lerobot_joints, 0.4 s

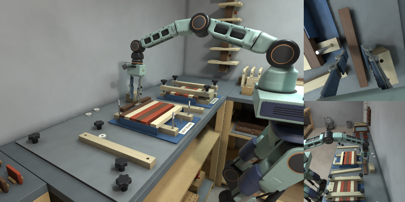R joints 11 67 17 47 -8 66 -80, 712 -13 72, 2 14 -99, 98 -18 0, 40. Torso joints 365. Base. Camera 182 914 401, 39 -86 -32, -91 -41 0
{"j1.pos": 10.9, "j2.pos": 66.8, "j3.pos": 17.0, "j4.pos": 47.2, "j5.pos": -8.4, "j6.pos": 66.3, "j7.pos": -80.4, "grip.pos": 29, "t1.pos": 365.1, "forward.pos": 0.0, "left.pos": 0.0, "turn_left.pos": 0.0}

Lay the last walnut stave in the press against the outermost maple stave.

{"j1.pos": 10.6, "j2.pos": 69.8, "j3.pos": 16.7, "j4.pos": 47.0, "j5.pos": -8.6, "j6.pos": 63.5, "j7.pos": -80.5, "grip.pos": 29, "t1.pos": 365.1, "forward.pos": 0.0, "left.pos": 0.0, "turn_left.pos": 0.0}
